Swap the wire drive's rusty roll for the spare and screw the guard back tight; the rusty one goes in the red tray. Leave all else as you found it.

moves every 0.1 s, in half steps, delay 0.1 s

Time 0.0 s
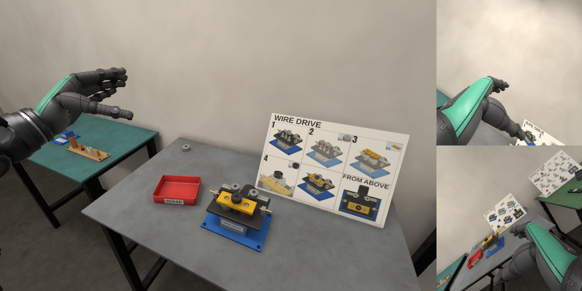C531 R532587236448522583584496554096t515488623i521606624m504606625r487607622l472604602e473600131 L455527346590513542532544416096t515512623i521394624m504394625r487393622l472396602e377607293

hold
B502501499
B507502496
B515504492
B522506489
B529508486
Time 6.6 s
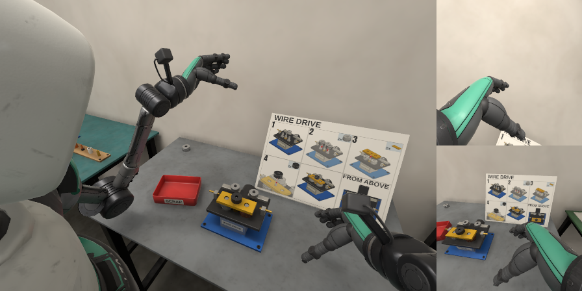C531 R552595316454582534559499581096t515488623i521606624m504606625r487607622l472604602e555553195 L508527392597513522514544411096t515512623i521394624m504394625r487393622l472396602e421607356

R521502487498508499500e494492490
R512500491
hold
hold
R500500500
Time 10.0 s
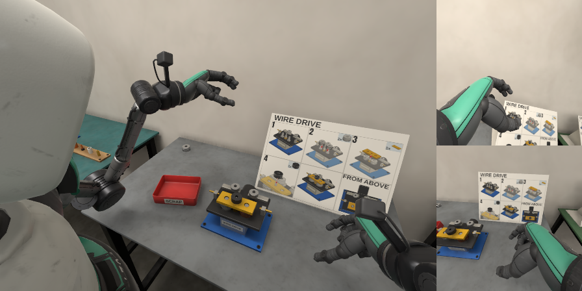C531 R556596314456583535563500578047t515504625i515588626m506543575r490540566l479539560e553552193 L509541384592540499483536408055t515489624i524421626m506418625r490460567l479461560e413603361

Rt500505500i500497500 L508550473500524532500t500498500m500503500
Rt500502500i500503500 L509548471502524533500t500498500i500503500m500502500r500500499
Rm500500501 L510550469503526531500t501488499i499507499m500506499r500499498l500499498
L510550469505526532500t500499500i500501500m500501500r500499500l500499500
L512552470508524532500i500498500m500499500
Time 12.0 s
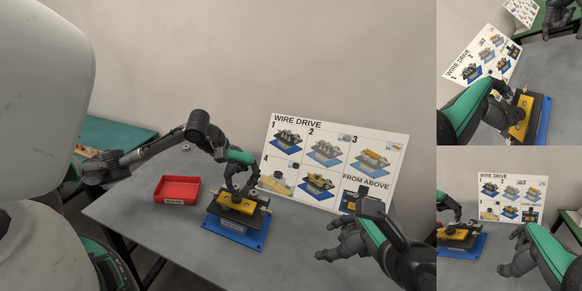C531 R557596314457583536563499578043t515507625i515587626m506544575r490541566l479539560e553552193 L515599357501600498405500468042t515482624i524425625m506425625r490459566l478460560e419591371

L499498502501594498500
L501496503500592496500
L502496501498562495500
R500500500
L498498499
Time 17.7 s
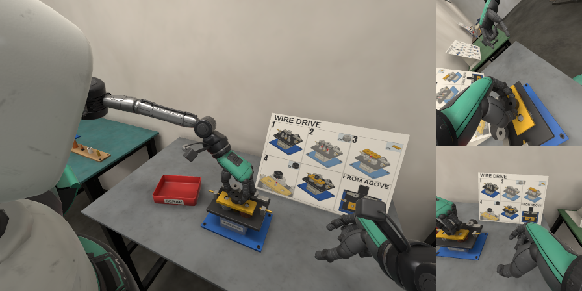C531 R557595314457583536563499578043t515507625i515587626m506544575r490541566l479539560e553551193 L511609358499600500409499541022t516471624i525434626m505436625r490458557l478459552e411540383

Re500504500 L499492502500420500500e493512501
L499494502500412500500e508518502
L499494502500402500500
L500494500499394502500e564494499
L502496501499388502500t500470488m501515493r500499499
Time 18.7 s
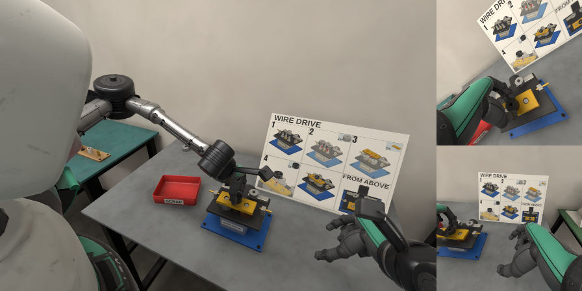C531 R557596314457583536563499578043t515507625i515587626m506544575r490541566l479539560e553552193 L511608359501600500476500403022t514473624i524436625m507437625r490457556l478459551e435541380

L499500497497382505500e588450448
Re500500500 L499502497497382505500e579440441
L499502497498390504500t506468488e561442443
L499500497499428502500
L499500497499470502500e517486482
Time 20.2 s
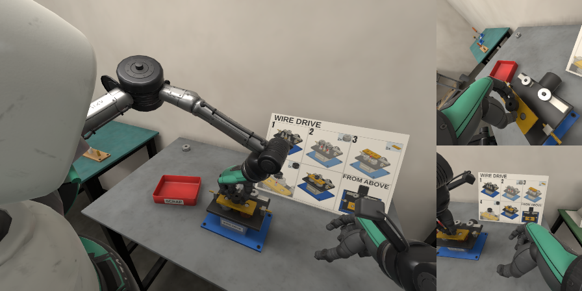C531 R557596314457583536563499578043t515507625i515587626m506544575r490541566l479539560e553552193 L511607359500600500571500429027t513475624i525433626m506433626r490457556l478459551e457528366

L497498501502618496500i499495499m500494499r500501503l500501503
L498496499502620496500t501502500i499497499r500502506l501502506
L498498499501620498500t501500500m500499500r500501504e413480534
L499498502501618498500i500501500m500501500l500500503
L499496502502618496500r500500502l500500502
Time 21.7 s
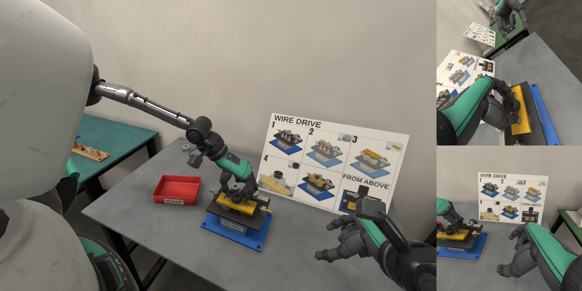C531 R557596314457583536563499578043t515507625i515587626m506544575r490541566l479539560e553552193 L511607358499600501403499526035t515478624i524428625m506428625r490460566l478461559e411533382

L501500503501590498500e534580509
L500502500500604500500
L501502498498614499500
L502502496499618497500e603520488
L502502496501620498500
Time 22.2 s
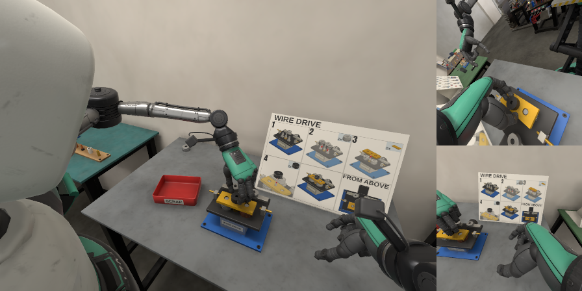C531 R557596314457583536563499578043t515507625i515587626m506544575r490541566l479539560e553552193 L511607359500600500453500588036t515478624i524428625m506428625r490460566l478461559e421550384

L501502498503620499500e608500470
L499504497503620499500e607490463
L499502497504620497500
L501500498505620498500e588484457
L498502499505620498500e572480460
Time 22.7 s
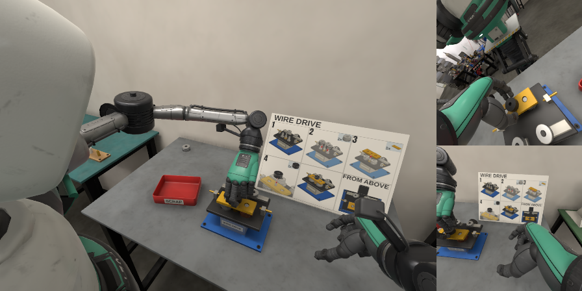C531 R557596314457583536563499578043t515507625i515587626m506544575r490541566l479539560e553552193 L511607359501600498552501585035t515478624i524428625m506428625r490460566l478461559e446550376

L500500500505620498500e554466464
L500500500505604498500e536462472
L499500502504562500500
hold
hold
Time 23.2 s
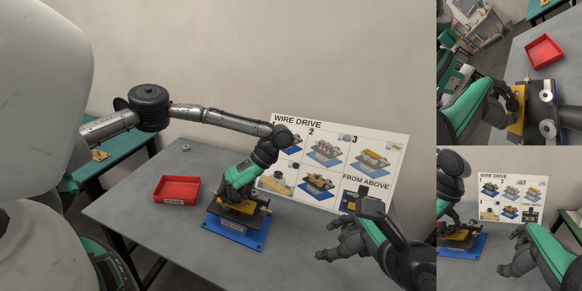C531 R557596314457583536563499578043t515507625i515587626m506544575r490541566l479539560e553552193 L511607358500600499599500513035t515478624i524428625m506428625r490460566l478461559e458544369

hold
hold
hold
Lt500496500i500503500m500504500
L500500500501498498500i500504500
L500500500500494500500t500496500m500504500
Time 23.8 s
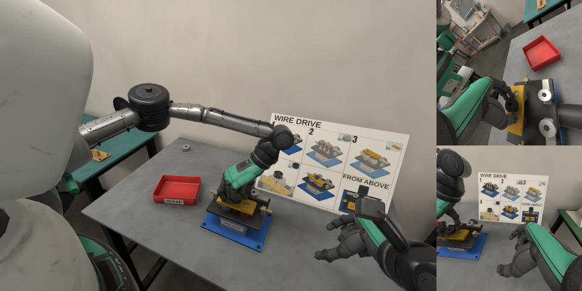C531 R557596314457583536563499578043t515507625i515587626m506544575r490541566l479539560e553552193 L511607359500600500599500513034t515477624i524429625m506429625r490460566l478461559e458544369

L500498500500492500500t500501500i500504500m500504500
L500498500500484500500i500504500m500504500
L500498500500470500500i500504500m500504500
L499500502499436502500t501495499i499501499m500501499
L501500503499406502500t501486498i499504499m500505498r500499498l501500499e467512523
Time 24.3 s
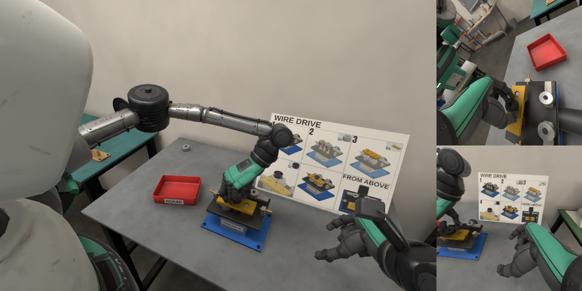C531 R557596314457583536563499578043t515507625i515587626m506544575r490541566l479539560e553552193 L511607359500600500596500529027t515477624i524435625m506434626r490460566l478461559e456546370

L501498503499386502500t502479494i498508497m500509496r500500497l501500497
L502496501499382502500t502482495m500510496r500500497e433502538
L501496503499382502500t502482494i499511497m499512495r500500497l500500498
L501494503499382502500r500500497l500500498e408494538
L503494504498382499500t501483495r500500497l500500498
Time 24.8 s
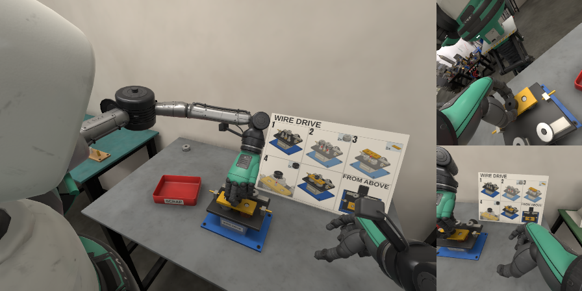C531 R557596314457583536563499578043t515507625i515587626m506544575r490541566l479539560e553552193 L511608359499600501538500592023t516471624i524434625m507433625r490460563l479460556e444547377

L502494505498382499500r500500497l501499498e389486528
L502492505499382497500
L502492505501384498500t499483495r500499497l500499498e401470509
L502492505499392497500e419462501
Re500500500 L502492505499402497500e444446494
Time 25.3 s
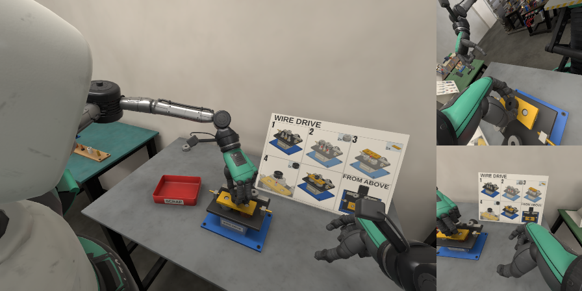C531 R557596314457583536563499578043t515507625i515587626m506544575r490541566l479539560e553552193 L511608358499600500441499581023t517471624i525434625m506433625r491460559l479459553e419544383

L502492505501412498500r499499499l500499499e467440489
L502494505500422500500e484440487
L502494505500430500500e492456489
L500494504500432500500t498483494r500499499l500500499e493486496
L499494502502426501500e494522506
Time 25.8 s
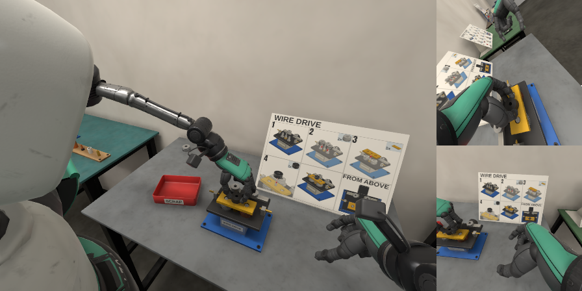C531 R557596314457583536563499578043t515507625i515587626m506544575r490541566l479539560e553552193 L511608358499600499402499519023t517472624i525435625m506434625r490459557l478458551e411531381

L500494504502418501500
L500496504503408499500
L501496503502396501500
L501496503501386503500
L499496502501382503500
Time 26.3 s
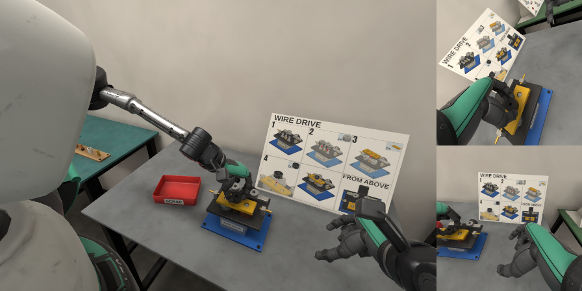C531 R557596314457583536563499578043t515507625i515587626m506544575r490541566l479539560e553552193 L511608358500600499416499446023t516472624i525435625m506434625r490458556l478458551e417534382

L499498502501382503500e613494473
L497498501501382503500
L497498501500382504500t499480494i498507498m500509497r500499500
L496500498500382504500e587510463
L496500498500384504500e581476453
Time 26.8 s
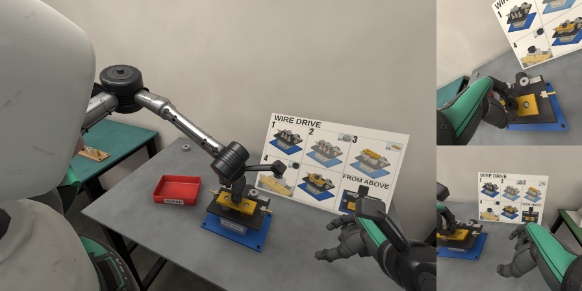C531 R557596314457583536563499578043t515507625i515587626m506544575r490541566l479539560e553552193 L511607359501600500502500400023t515473624i524436625m506435625r490458556l478458551e443535376

Re500502500 L496500498500384504500e570454443
L496500498498400504500e552460451
L497500496499440502500
hold
hold
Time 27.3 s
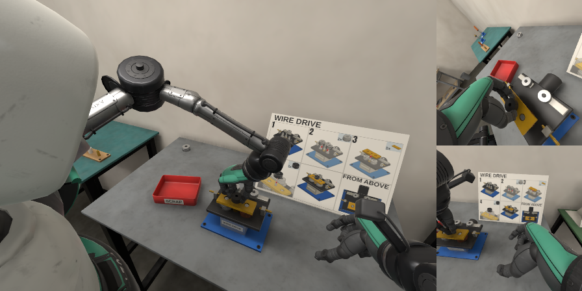C531 R557596314457583536563499578043t515507625i515587626m506544575r490541566l479539560e553552193 L511607359500600501578501437023t514473624i524436625m506434625r490457556l478458551e458529365

hold
L497500496498508499500t501483495m500509497
L497500496498520499500t500493498i499503499m500504499
L497500496498558499500t500501500i500499500m500499500
L496500498499596497500t499501500i500499500e462470515
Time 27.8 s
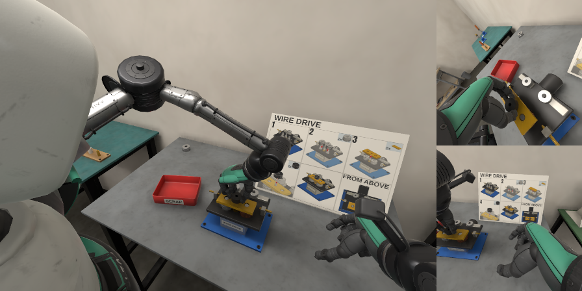C531 R557596314457583536563499578043t515507625i515587626m506544575r490541566l479539560e553552193 L511607359500600500576500435023t515473624i524435625m506434625r490457556l478458551e458529365

L496500498499618497500t499502500i500499500m500498500
L498498499501622498500t499502500i500498500m500498500e432468529
L498496499502624496500t499503500i500497500m500496500
L500496500502624496500t499502500e405482536
L498496499499624497500t500501500i500498500r500501502l500501501
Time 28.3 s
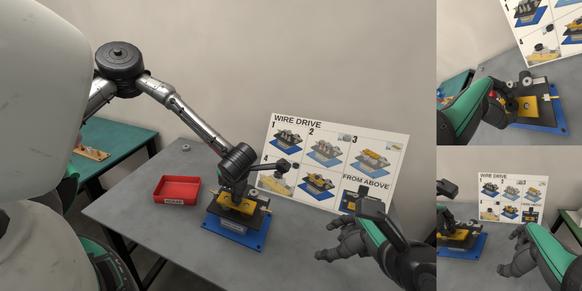C531 R557596314457583536563499578043t515507625i515587626m506544575r490541566l479539560e553552193 L511607359499600500493500400031t514477624i524432625m506431625r490457556l478458551e444522371

L498496499499622497500i500498500r500502504l500502504e381522542
L498496499500622496500r500501503l500501503
L497498501503620495500r500503504l501501505
L499494502501604494500i500499500r500501505
L500496500500584496500l501501504e458502502
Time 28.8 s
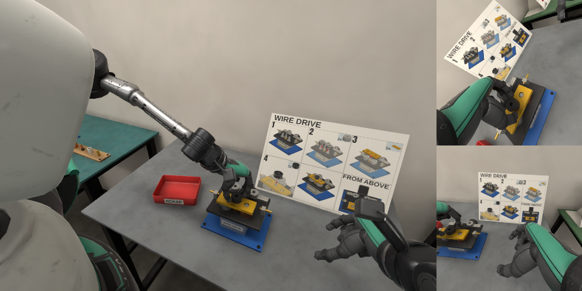C531 R557596314457583536563499578043t515507625i515587626m506544575r490541566l479539560e553552193 L511608359499600500407499464034t514478624i524429625m506429625r490460561l478460556e415526380

L503494499500572496500r500499503
L503496499502568496500r500500502l500500502e482526508
L501496503502568496500r500500502e480558516
L500498504499568497500e488574518
L500500504499570497500
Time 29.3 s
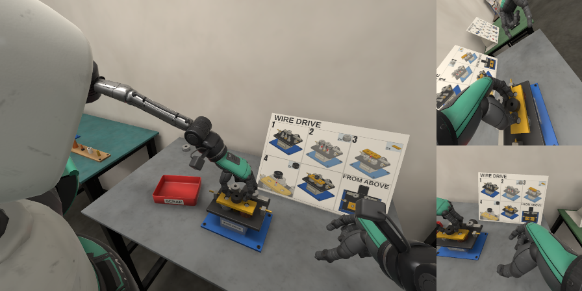C531 R557596314457583536563499578043t515507625i515587626m506544575r490541566l479539560e553552193 L511607359499600501402499519035t514478624i524428625m506429625r490460565l479461559e411531381

L500500500499580497500
L501500498501592498500
L502500496501604498500e568532501
L501500498501612498500
L501500498501618498500
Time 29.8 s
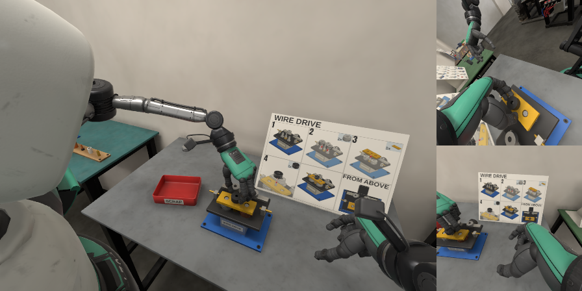C531 R557596314457583536563499578043t515507625i515587626m506544575r490541566l479539560e553552193 L511607359500600501441499581035t514478624i524428625m506429625r490460566l479461559e418544383

L499504497500620500500e608516478
L500504496500620500500
L501502498503620499500e604500461
L501500498504620497500
L499502497505620498500e579488457
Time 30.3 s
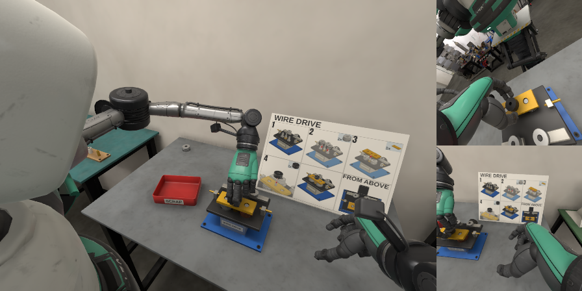C531 R557596314457583536563499578043t515507625i515587626m506544575r490541566l479539560e553552193 L511607359501600499539501592035t514478624i524428625m506429625r490460566l479461559e443548378

L498502499505620498500
L498500499505620498500e548476467
L500500500504592500500
L499500502504548500500e516482488
hold
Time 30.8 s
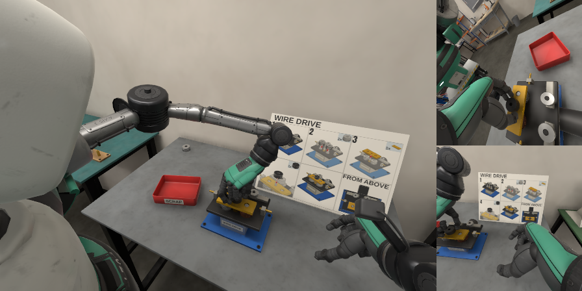C531 R557596314457583536563499578043t515507625i515587626m506544575r490541566l479539560e553552193 L511607358500600499599500515035t514478624i524428625m506429625r490460566l479461559e458544369

hold
hold
hold
hold
Lt501496500i500504500m500505500
L500500500500498500500
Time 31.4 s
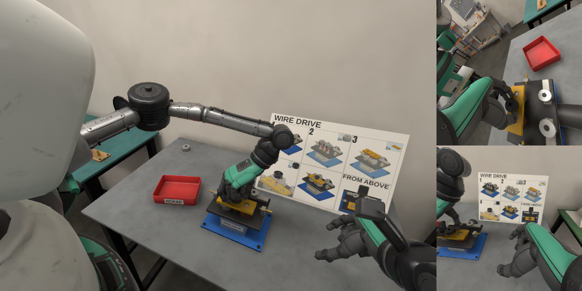C531 R557596314457583536563499578043t515507625i515587626m506544575r490541566l479539560e553552193 L511607359500600500599500513033t515477624i524429625m506430625r490460566l479461559e458543369

L500500500500496500500t500496500i500504500m500505500
L500500500500492500500t500497500i500504500m500502500
L500498500500484500500t500502500i500504500m500499500
L500498500500470500500t501498500i499501500m500502500
L499500502500436500500t501489498i499504499m500506498r500500498l500500498e483508514
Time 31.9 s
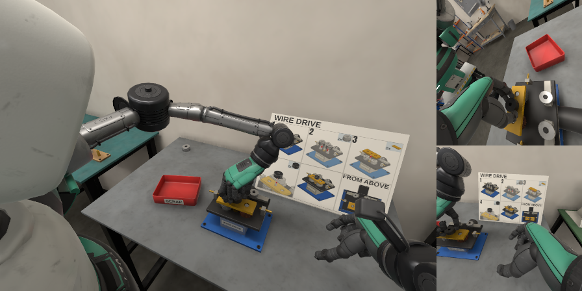C531 R557596314457583536563499578043t515507625i515587626m506544575r490541566l479539560e553552193 L511607359500600500598500521028t515475624i524433626m506432625r490460566l479461559e458544369

L501500503499404502500t501487497i499505498m500507497r500500497l501500497
L501498503499386502500t502486496i499507498m500506497r500500497e450508532
L500496504497382501500t503485496i499508498m500508497r500500497l501499497
L498494504497382501500t503484496i499509498m499509497r500500497e415500542
L498494504497380501500t503482495i498511497m499511496r500500497l500500498
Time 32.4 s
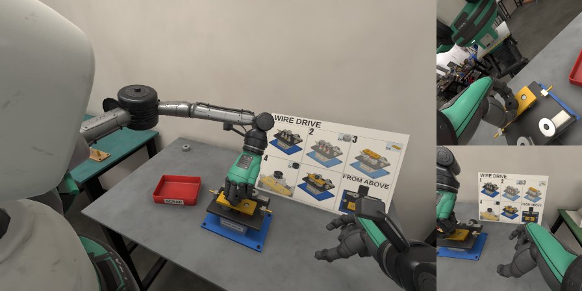C531 R557596314457583536563499578043t515507625i515587626m506544575r490541566l479539560e553552193 L511607359500600500548500588023t514472624i524433625m506434625r490460562l479460556e448546375

L500494504499380502500t504481494r500500497l500500498e397488534
L500494504498382499500i498512496l500500498
L500492504498382499500t503482494r500499497l500499498e396476518
L500492504498382499500e401470509
L500492504498392499500e419460501
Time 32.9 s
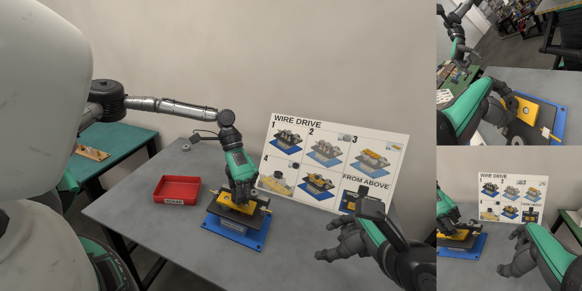C531 R557596314457583536563499578043t515507625i515587626m506544575r490541566l479539560e553552193 L511608358499600500450499586022t516471624i524432625m506434625r491459558l479459552e424544383

L501492503499402497500t501483494r499499499l500499499e443444491
L501492503501412498500
L502492501501424498500
L500492500500432500500t500482494r500498499e494446485
L500494500500436500500e497476494
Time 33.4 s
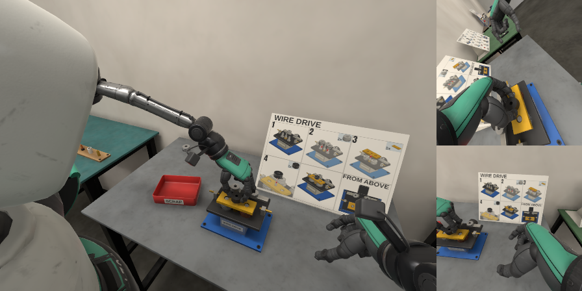C531 R557596314457583536563499578043t515507625i515587626m506544575r490541566l479539560e553552193 L511608359499600500402499520022t516472624i524433625m506436625r490458556l478458551e412528380

L498494499499430502500t500481494m500508497e495512504
L498494499497422501500e500542512
L500494500500414500500e518546512
L500496500500402500500
L503496499500390500500
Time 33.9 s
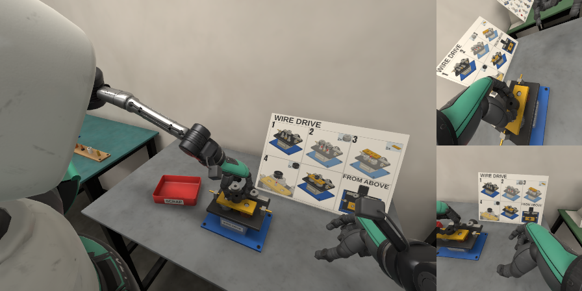C531 R557596314457583536563499578043t515507625i515587626m506544575r490541566l479539560e553552193 L511608359499600500408499460022t515472624i524434625m506436625r490457556l478458551e413534382

L503496499499384502500
L503498499498382504500e612492475
L501498498498382504500e613490469
L500498500500380504500t503479493i498509497m500507497e604496464
L500500500500380504500
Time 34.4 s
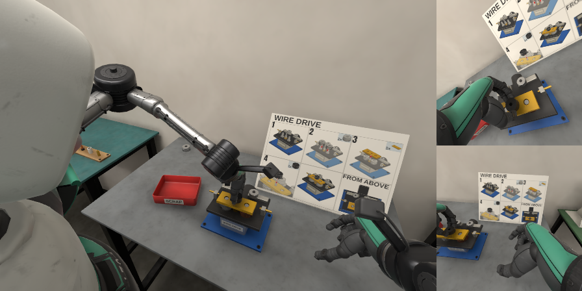C531 R557596314457583536563499578043t515507625i515587626m506544575r490541566l479539560e553552193 L511607359501600499485500401022t513473624i524435625m506436625r490457556l478458551e436534379

L501500498500382504500e583494457
Re500500500 L500502500497382505500e576464446
L500500500498388504500e561458447
L500500500499426502500
hold
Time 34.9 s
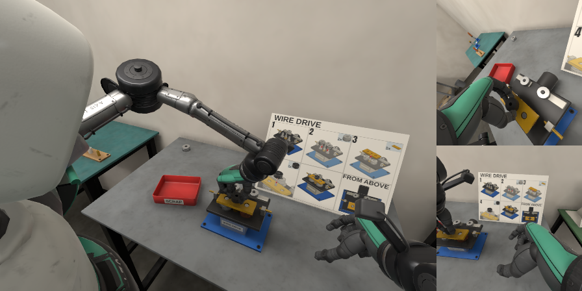C531 R557596314457583536563499578043t515507625i515587626m506544575r490541566l479539560e553552193 L511607359500600501574500433022t513472624i523434624m506436624r490457556l478458551e456531367

L499500502497494501500
Lt505480494
hold
L500500500500504500500t502490498i499505499m500504499
L499500502500508500500t499500500i500501500m500501500e496488498
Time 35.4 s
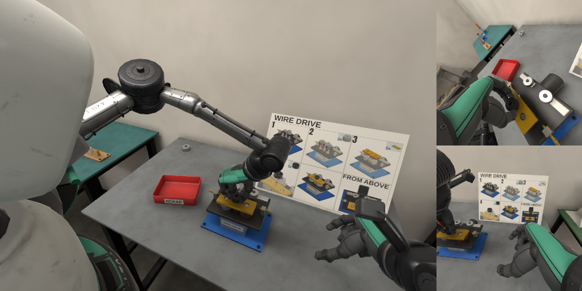C531 R557596314457583536563499578043t515507625i515587626m506544575r490541566l479539560e553552193 L511607359500600500578500437023t514472624i523434625m506435625r490457556l478458551e457530366

L499500502498534499500t499501500i500499500m500499500
L500500500499576497500t499501500i500498500m500498500
L500500500501608498500t500501500i500498500m500497500e455470519
L500498500502618496500t500502500i500498500m500497500
L498498499501620498500t500503500i500498500m500497500e425468529
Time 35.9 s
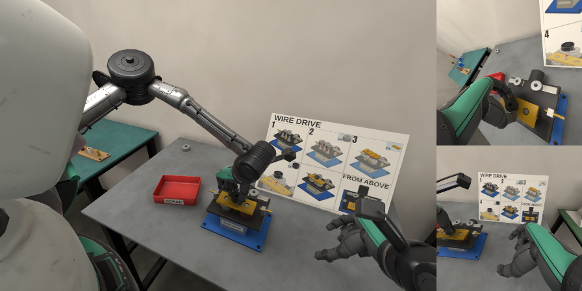C531 R557596314457583536563499578043t515507625i515587626m506544575r490541566l479539560e553552193 L511607359500600500533500405029t513475624i523431625m505432625r490457556l478458551e452526368

L497496501501620498500t499502499i500499500m500498500
L497496501502620496500t500502500m500498500r500501502l500501501e401490534
L499498502500618496500t501501500i500499500r500502506l500501503
L499498502499618497500m501499500r500501504l500501503
L498496504501618498500t502500500r500503504l501501506e391534529
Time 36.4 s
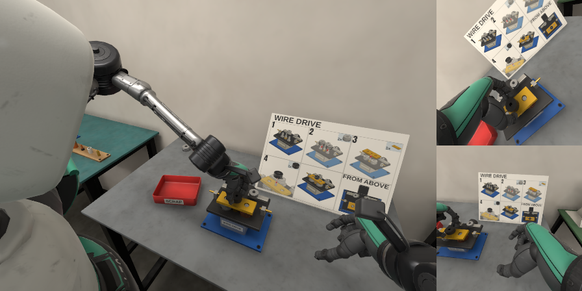C531 R557596314457583536563499578043t515507625i515587626m506544575r490541566l479539560e553552193 L511607359499600500435500424034t513478624i523429625m506429625r490459560l478459553e430522376

L498496504502608496500r500502504l501501505
L498498504500590496500
L501498503497576496500r500500502
L503498504499570497500r500500502l500501501
L504498505499566497500e488534509
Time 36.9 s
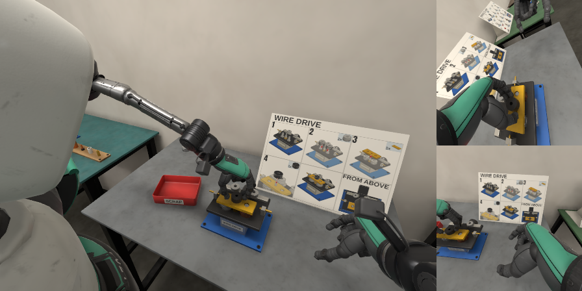C531 R557596314457583536563499578043t515507625i515587626m506544575r490541566l479539560e553552193 L511607358499600501400499498035t515478624i523429625m506429625r490461564l479460559e412527380

L503498506499566497500r500499501e491564516
Re500500500 L500500504500568500500e496576516
L498500504501578498500e511578513
L499500502501592498500
L502500501501606498500
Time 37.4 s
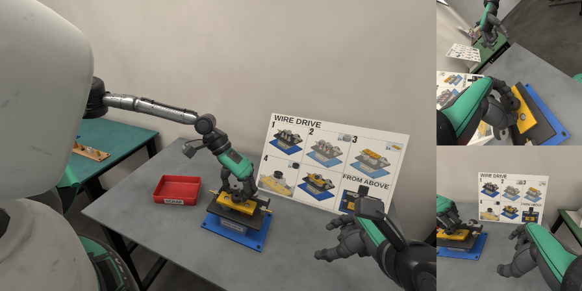C531 R557596314457583536563499578043t515507625i515587626m506544575r490541566l479539560e553552193 L511607359500600501418499557035t515478624i524428625m506429625r490460566l479461559e411541383

L504502497500614500500
L502502496500618500500
L499502497501620498500i500501501e607514479
L499502497501620498500
L499502497503620499500e607490463
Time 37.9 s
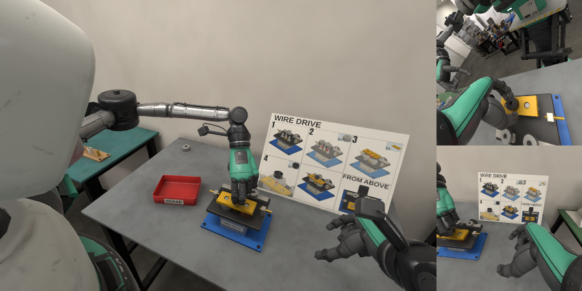C531 R557596314457583536563499578043t515507625i515587626m506544575r490541566l479539560e553552193 L511607359501600499515500599035t515478624i524428626m506429625r490460566l479461559e437550380

L502504496503620499500
L501502498505620498500i500500499e585482458
L501502498505622498500
L499500502505622498500e553462463
L500500500504600500500
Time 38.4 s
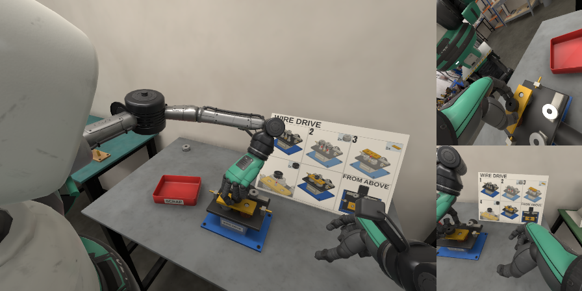C531 R557596314457583536563499578043t515507625i515587626m506544575r490541566l479539560e553552193 L511607358501600498593500536035t515478624i524429625m506429625r490460566l479461559e456546371

L499498502504556500500
hold
hold
hold
hold
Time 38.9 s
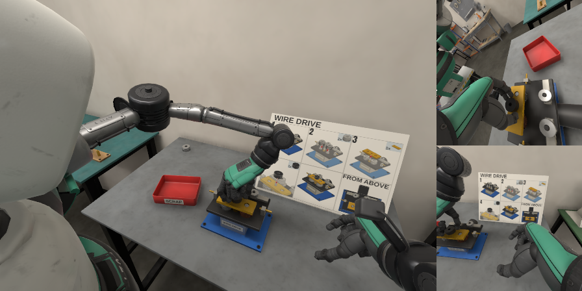C531 R557596314457583536563499578043t515507625i515587626m506544575r490541566l479539560e553552193 L511607359500600500599500513035t515478624i524429625m506429625r490460566l479461559e458544369

hold
L500498500500498500500t500496500i500504500m500504500
Le498492499
L500500500500496500500i500504500m500504500
L500500500500492500500t500502500i500504500m500504500
L498500499500484500500i500504500m500504500
L500500500500470500500t501500500i500499500m499500500
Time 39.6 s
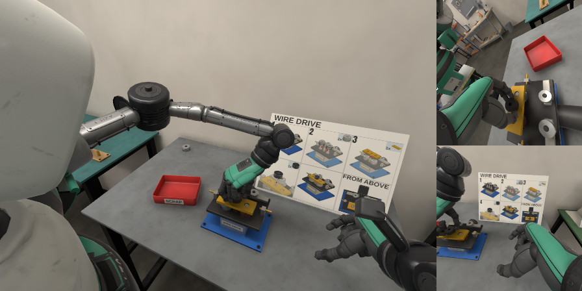C531 R557596314457583536563499578043t515507625i515587626m506544575r490541566l479539560e553552193 L511607359500600500599500516028t515476624i524433625m506433625r490460566l479461559e458543369

L502500501500436500500t501488498i499503499m500504498r500500499l500499499
L502498501499404502500t502478494i499508497m500509496r500500497l501500497e467510523
L501498503499386502500t502473491i498513496m500513495l501500497
L501496503499384502500t502476492r500500497l501499497e431502537
L501494503497382501500t502476492i498514496m499515494r500500497l501500497
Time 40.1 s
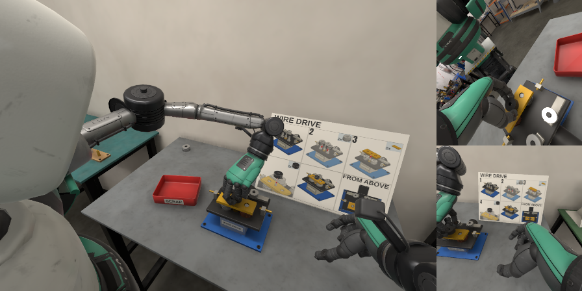C531 R557596314457583536563499578043t515507625i515587626m506544575r490541566l479539560e553552193 L511607359499600501564500577023t515472623i524434625m507434625r490460563l479461557e448546375

L500494504498382499500r500500497l500500498e404496541
L500494504498382499500r500500497l500500498
L500494504500382500500r500499497l500500498e396482527
L502492505498382499500
L502492505499384497500r499499498l500499498e404468509
